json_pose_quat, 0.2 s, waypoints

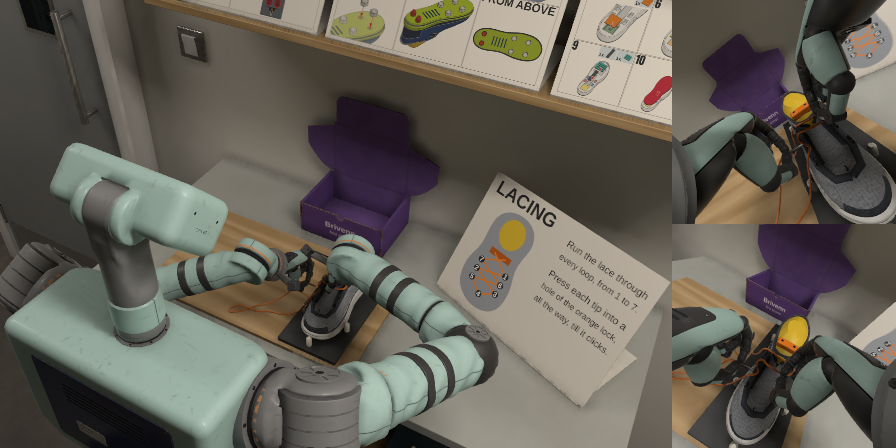R 480 -4 131, -17 39 -91, 98 -1 -18, 0, tips 15 31 90, 15 48 91, 5 36 62. L 480 56 112, 17 -21 -96, -98 -8 -16, 0, tips 15 -32 90, 16 -44 92, 5 -38 53. Base. Camera -366 -491 1150, 66 37 -65, 49 -87 0
{"right": {"position": [0.480, -0.004, 0.131], "rotation": [0.202, -0.706, -0.675, -0.074], "gripper": 0.000, "thumb": [0.015, 0.031, 0.090], "index": [0.015, 0.048, 0.091], "middle": [0.005, 0.036, 0.062]}, "left": {"position": [0.480, 0.056, 0.112], "rotation": [0.018, 0.724, -0.677, 0.135], "gripper": 0.000, "thumb": [0.015, -0.032, 0.090], "index": [0.016, -0.044, 0.092], "middle": [0.005, -0.038, 0.053]}, "base": [0.000, 0.000, 0.000]}

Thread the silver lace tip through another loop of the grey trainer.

{"right": {"position": [0.469, -0.028, 0.118], "rotation": [0.199, -0.708, -0.673, -0.077], "thumb": [0.015, 0.032, 0.090], "index": [0.015, 0.047, 0.091], "middle": [0.005, 0.037, 0.062]}, "left": {"position": [0.480, 0.033, 0.105], "rotation": [0.014, 0.727, -0.675, 0.125], "thumb": [0.016, -0.043, 0.084], "index": [0.018, -0.036, 0.086], "middle": [0.005, -0.037, 0.053]}}
